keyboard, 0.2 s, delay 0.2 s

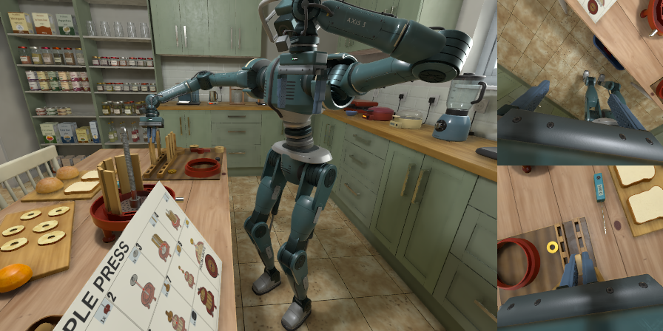R -494 327 1198, 2 89 -45, -100 0 -4, 10. L 125 71 617, 0 100 0, -58 0 81, 110. Base. Camera 490, 1 35 93, 100 -2 0

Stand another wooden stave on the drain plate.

R> d16 r23 s32 q1 x10
